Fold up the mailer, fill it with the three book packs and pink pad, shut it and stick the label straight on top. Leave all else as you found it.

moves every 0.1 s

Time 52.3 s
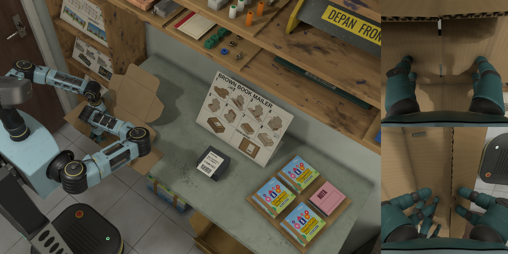C554 R413871501518595524443531424040t519472612i519529613m481527611r481472612e462800443 L399881529500600500420500560112t519566631i519434631m481434631r481566631e326806535

R489498455508500493500i500499499m500500501
R503506454506500495500 Lr500494502
R509508465m500501500
Rm500501500
Lt500497502
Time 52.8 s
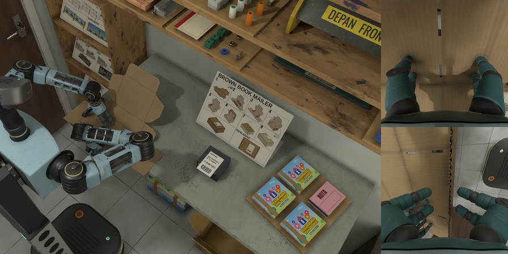C554 R411871484525590534446543428039t519472612i519528612m481528612r481472612e466801438 L399881529500600500420500560112t518566631i519434631m481434631r481566631e326806535

hold
hold
R511501494497500502500t500493506i500508506m500508506r500492506
R522503488494500505500t500484516i500521519m500521519r500480519 Lm500504502
R530504483491500507500t500477517r500481517
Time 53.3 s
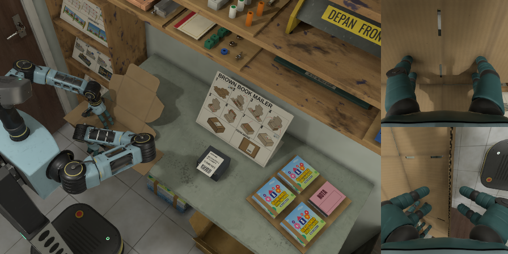C554 R414871482524592531445539426055t519464620i519536620m481536620r481464620e468800435 L399881529500600500420500560112t518566632i519434631m481434631r481566631e326806535

R533504482490500508500 Lt500496501
R533504482490500508500t500491504i500509503m500509503r500491503
R533504482490500508500
R534504482490500508500r500496501
R534504482490500507500 Lm500505502
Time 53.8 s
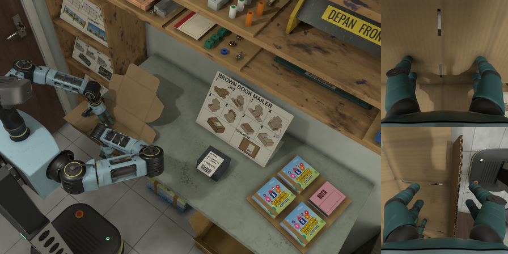C554 R428873475513598518442522422089t519447631i519553631m481552631r481448631e476796418 L399881529500600500420500560112t518566631i519434631m481434631r481566631e326806535

R534504482490500507500
R533505482490500507500
R533505482490500508500e505491473 Lr500495503
R531505483490500507500e504492477
R523503488493500505500e502495485 Lt501497501i500505502
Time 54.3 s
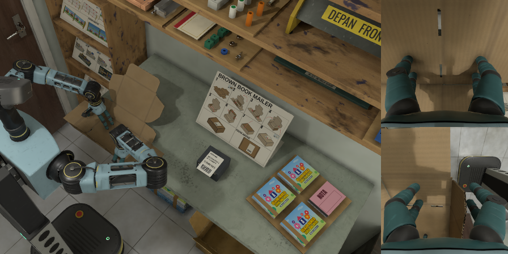C554 R441875467502600504440504420090t519447631i519553631m481553631r481447631e480793405 L399881529500600500420500560112t518566631i519434631m481434631r481567632e326806535

Re501499492 Lr500494502
Lm500504501
Lt500497501
hold
hold
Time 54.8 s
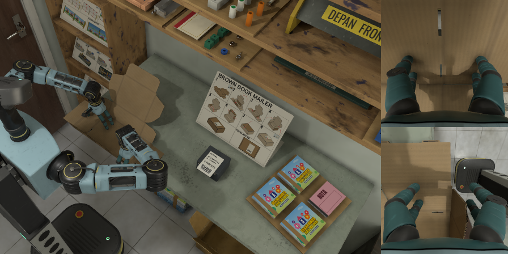C554 R445876465500600500440500420090t519447631i519553631m481553631r481447631e480793403 L399881529500600500420500560112t519566631i519434631m481434631r481567631e326806535

R509500514
R517500529
R519500541 Lr500493501
R513500546m500500501
R499499546
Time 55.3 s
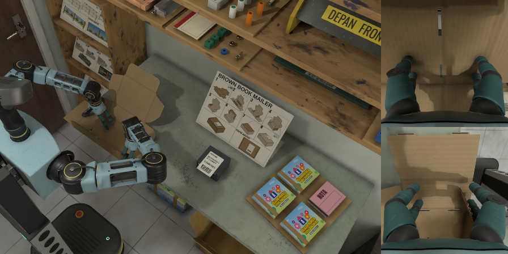C554 R450876478500600500441500420090t519447631i519553631m481555631r481447631e479794411 L399881529500600500420500560112t519566631i519434631m481434631r481566631e326806535

R485500543 Lm500503502
R472502539m500498501e485505543 Lt499497501r500494502
R464505534e483504542
R461505526m500498500
R463505517 Li500504501r500495502
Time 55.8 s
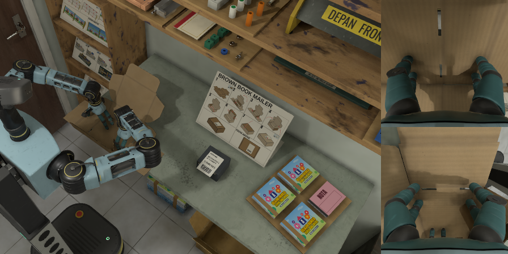C554 R438877493500600500441500420090t519447631i519553631m481552632r481447631e472796428 L399881529500600500420500560112t518566631i519434631m481434631r481565631e326806535

R470504508 Lt500497502m500504501r500495503
R481503501 Lr500496503
R501500499
R520498497m500502499
R537495487
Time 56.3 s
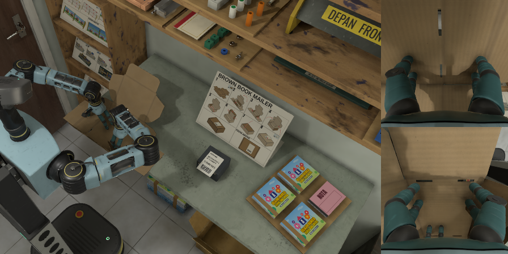C554 R436877493500600500440500420090t519447631i519553631m481551631r481447631e471797431 L399881529500600501420500560112t518566632i519434631m481434631r481565632e326806535

R547494474m500503499 Lr500496501
R552494464 Li500504502m500503501
R553496459m500501500e517490450
R554498458 Lt500496501
R552500462
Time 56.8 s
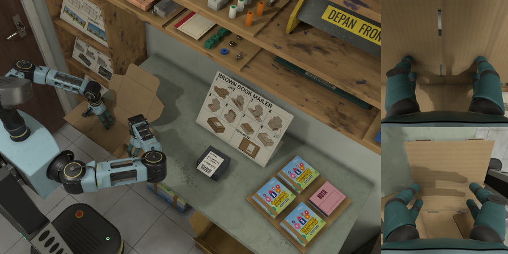C554 R458876479500600501440501420090t519447631i519553631m481553631r481447631e478793412 L399881529500600500420500560112t519566631i519434631m481434631r481565631e326806535

R548500488 Lt500496500
R543500516 Lr500497501
R539500539 Lt500497501
R532500548
R507500547e488504544
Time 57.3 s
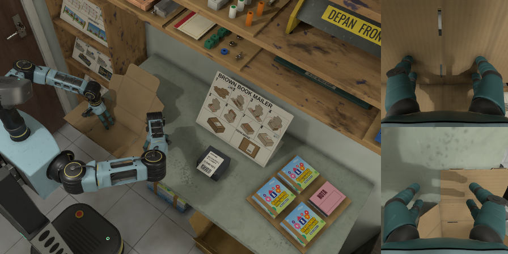C554 R474876487499600500440499420090t519447631i519553631m481553631r481447631e478794414 L399881529500600500420500560112t519565631i519434631m481434631r481566631e326806535

R481499541e487502542 Lt500498501
R474499528
R481499515 Li500503501m500502501
hold
Lr500497501
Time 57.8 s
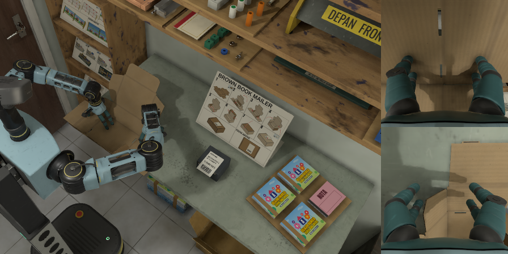C554 R468876496500600500440500420090t519447631i519553631m481553631r481447631e474795424 L399881529500600500420500560112t519565631i519434631m481434631r481566631e326806535

Lt500499501
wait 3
R499500501
hold
Lm500502501
hold
hold
R488500487 Lt500499500r500498501
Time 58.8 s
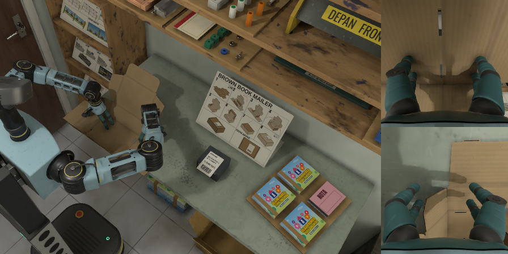C554 R467876496500600500440500420090t519447631i519553631m481553631r481447631e474795425 L399881529500600500420500560112t519566631i519434631m481434631r481566631e326806535

R476501474 Li500502501
R466500466
R459500466 Lm500501501
R454501477r500502500
R450501490e497498510
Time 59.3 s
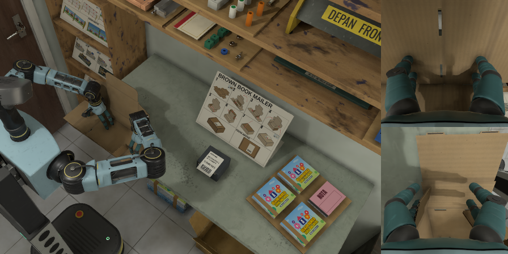C554 R455876485501600501440501420090t519447631i519553631m481553631r481446631e477794417 L399881529500600500420500560112t519566631i519434631m481434631r481566631e326806535

R448502505
R450503517
R459505528r500503500
R469506535r500503501 Lm500501500
R481505531
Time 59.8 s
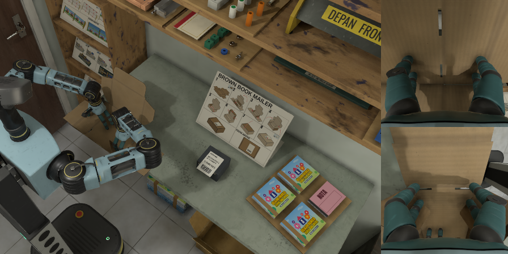C554 R436877491500600500440500420090t519447631i519553631m481553631r481449631e472796429 L399881529500600500420500560112t519566631i519434631m481434632r481566631e326806535

R492503520 Lt500500501
R503499497r500499500 Li500502501
R513496476m500500501r500498500
R530494464
R541494463r500497499e520490455
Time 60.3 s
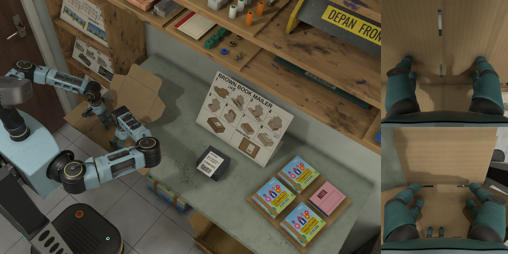C554 R438877490500600501440501420090t519447631i519553631m481552632r481449632e473796427 L399881529500600500420500560112t519566632i519434631m481434631r481566631e326806535

R535496474m500501500 Lt500499499
R520498486 Li500501501
hold
hold
Lm500501500
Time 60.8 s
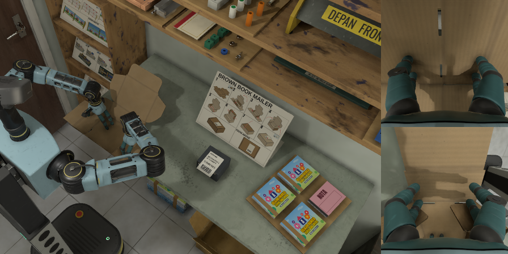C554 R447876483500600501440500420090t519447631i519553631m481553632r481446631e477794418 L399881529500600500420500560112t519566631i519434631m481434631r481566631e326806535

Li500502500
hold
R501497499 Lt500500501
R506484493
R511469488 Lm500501501
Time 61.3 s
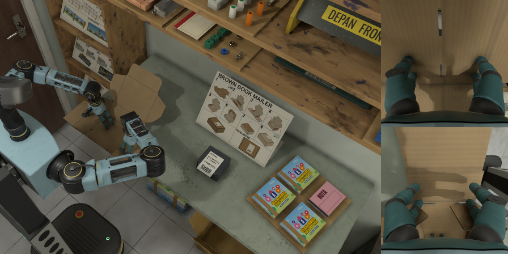C554 R447875483500600500440500420090t519447631i519553631m481553632r481446631e477793417 L399881529500600500420500560112t519566631i519434631m481434631r481566631e326806535

R508454489500501500500
R502449494499503500500
R496461500500512500500
R493478504500523501500e499490503
R493491505501531501500e499494504
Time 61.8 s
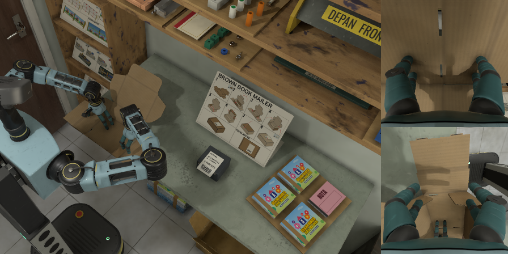C554 R449858480500600501431501427090t519447631i519553631m481553632r481446631e479787412 L399881529500600500420500560112t519566631i519434631m481434631r481566631e326806535

R493497506502534501500 Li500501501
R493499505502535500500
R492499505502535500500
R492500505502535500500
R492500506502536501500
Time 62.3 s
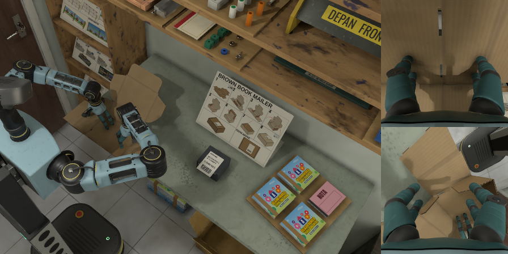C554 R446857483501600504405502469090t519447631i519553631m481553632r481446631e478786413 L399881529500600500420500560112t519566631i519434631m481434631r481566631e326806535

R492500506502536501500
R492499505502536501500e498498507
R492499505502535500500
R492499505502535500500
R492500506503535500500
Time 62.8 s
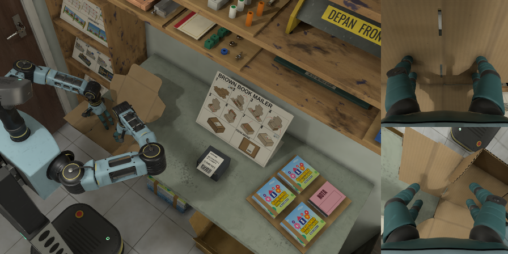C554 R443857485503600506402502520090t519447631i519553631m481553632r481446631e478786416 L399881529500600500420500560112t519566631i519434631m481434631r481566631e326806535

R493501506503535500500
R495506508502531501500
R499513511502525501500
R504524517501516501500
R508534521 Lt499499499
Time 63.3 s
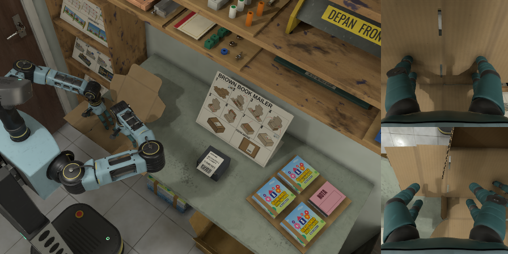C554 R442861489505600507419500558090t519447631i519553631m481553632r481446631e476789421 L399881529500600500420500560112t519566631i519434631m481434631r481566631e326806535

R510539520e493516517
R510538516e493515515
R507527510
R504515504501499499500 Lt500499501
hold
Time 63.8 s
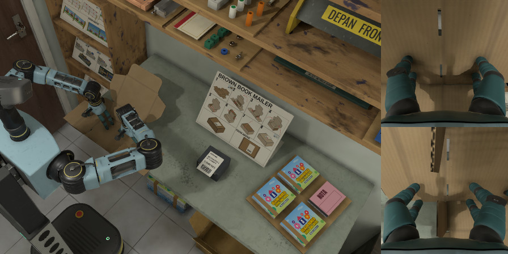C554 R445874495505600507420500560090t519447631i519553631m481553632r481446631e474794426 L399881529500600500420500560112t518566630i519434631m481434631r481566631e326806535

R500501500
hold
hold
Rt500499500i500501500m500489501r500514501 Lt501499501
Rm500484501r500516501
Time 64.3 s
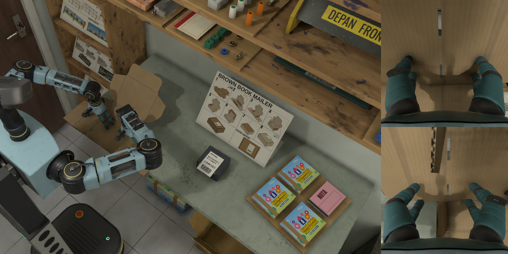C554 R445874495505600507420500559091t519447631i519554631m481548632r481453631e474794426 L399881529500600500420500560112t519566631i519434631m481434631r481566631e326806535

Rt500499500m500484501r500516501 Li500502500
Rm500484500r500515500
Rm500485499r500515499
Rm500485498r500515498 Lt500499501i500502501
Rm500485497r500515497
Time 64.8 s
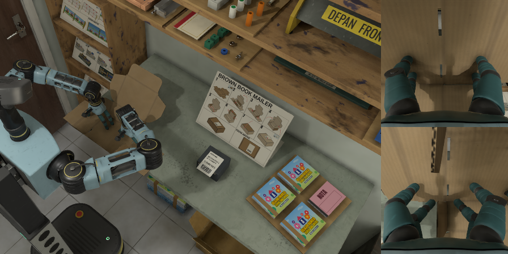C554 R445874495505600507420500559092t519446631i519554631m481525632r481475631e474794426 L399881529500600500420500560112t519566631i519434631m481434631r481566631e326806535

Rm500485496r500515496
Rm500486495r500514495 Lt500499500
Rm500486495r500514495
Rm500486494r500513494
Rm500487493r500513493 Lm500502500
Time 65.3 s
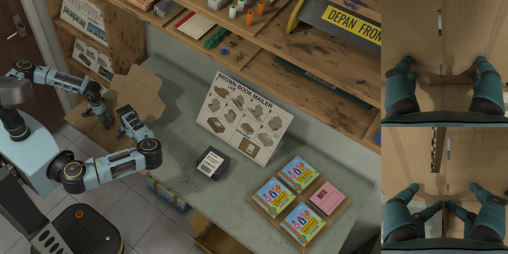C554 R445874495505600507420500559092t519446631i519554631m481507626r481492625e474794426 L399881529500600500420500560112t519566631i519434631m481434631r481566631e326806535

Rm500487493r500513493
Lm500502501
R498502498
R494506496499500501500
R492511494497500502500 L498507499500500500500i500502502
R491515494496500503500
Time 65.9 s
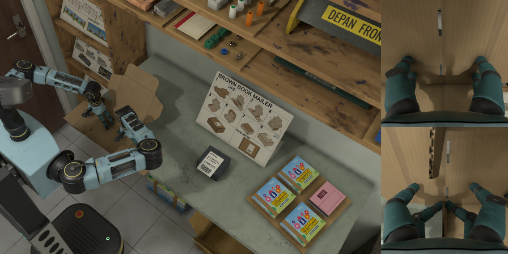C554 R444876494504600506420500559092t519446631i519554631m481507626r481493625e474795426 L399881529500600500420500560112t519566631i519434631m481434631r481566631e326806535

R492517495494500504500
R493519496493500505500 Li500503501
R495517498493500505500
hold
R499505500498500502500
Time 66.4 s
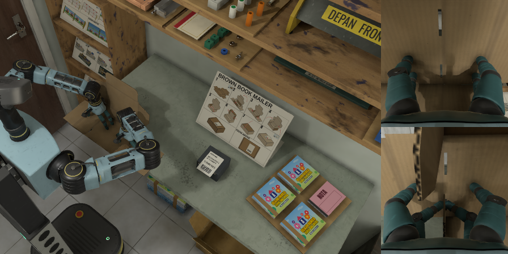C554 R441881492499600498420500560092t518445631i519554631m481507626r481493625e472799429 L399881529500600500420500560112t519566631i519434631m481434631r481566631e326806535

R499505500i500501501
hold
Rt501501501
Ri500501501 L498505499t500493500i500507500m500507500r500493500
Rt502502502i500502501 L494494497t500488500i500512500m500512500r500488500
